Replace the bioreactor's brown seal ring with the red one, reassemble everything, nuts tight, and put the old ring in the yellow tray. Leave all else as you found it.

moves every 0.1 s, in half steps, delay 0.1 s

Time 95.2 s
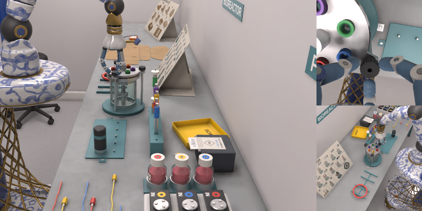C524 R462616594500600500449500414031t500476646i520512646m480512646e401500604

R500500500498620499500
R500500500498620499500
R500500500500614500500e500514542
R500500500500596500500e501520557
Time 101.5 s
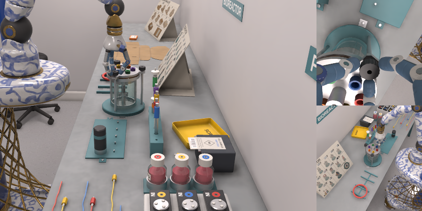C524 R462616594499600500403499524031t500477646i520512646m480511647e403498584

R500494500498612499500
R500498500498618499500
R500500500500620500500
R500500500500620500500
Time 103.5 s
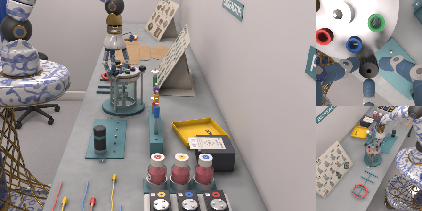C524 R462616594500600500510500401031t500477647i520512646m480511647e401499601

R500500500498620499500
R500500500498620499500
R498500499498620499500
R500500500498618499500
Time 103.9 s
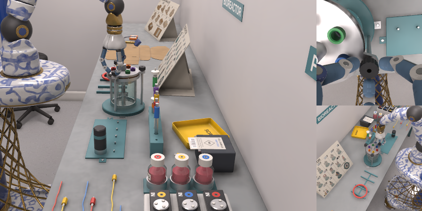C524 R462616594500600500430500429031t500477647i520512646m480511647e401501607

R500500500498618499500
R500500500500620500500
R500500500500608500500e501518549
R500500500498588499500e502528567
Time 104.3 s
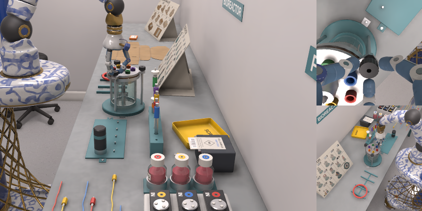C524 R462616594499600500400499506031t500477647i520512646m480511647e401503615

R500498500498558499500e502528559
R500498500500526500500
hold
hold
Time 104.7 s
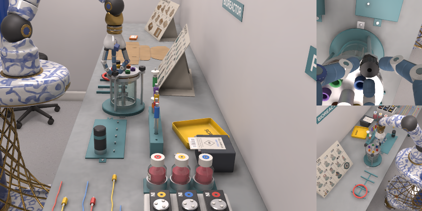C524 R462616594500600500405500532031t500477647i520512646m480511647e401507623

hold
R500504500t500505500i496498500m504498500e502506508
R500506500e505510515
R500508500t500505500i496497500m505498500
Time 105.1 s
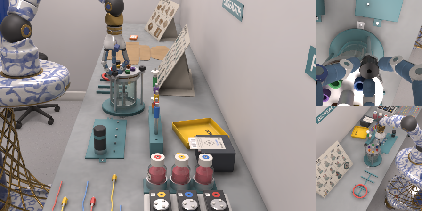C524 R462616594500600500405500531025t500480647i518511647m482510647e402508624

R500508500t500499500i498499500m501500500
Rt500505498i494496497m506496497
R500502500500496500500t500510495i488493493m512493493
R500500500500472500500t500514494i484491491m517490491
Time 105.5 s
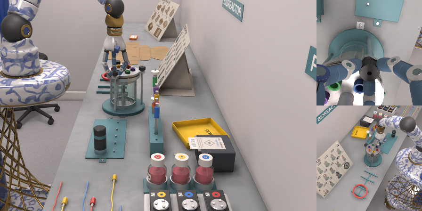C524 R462617594500600500405500530023t500481646i517510646m483510646e402508625

R500500500500444500500
R500500500500414500500
R500500500502394501500i486490492
R500500500502386501500m517492491
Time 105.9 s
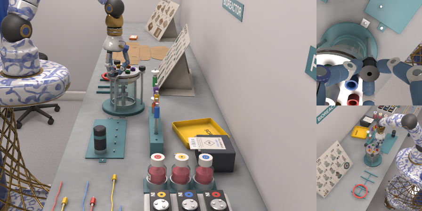C524 R462617594500600500404499473021t500482646i515510646m483508646e402505618

R500500500502382501500
R500500500500382500500
R500500500500382500500
R500500500502382501500
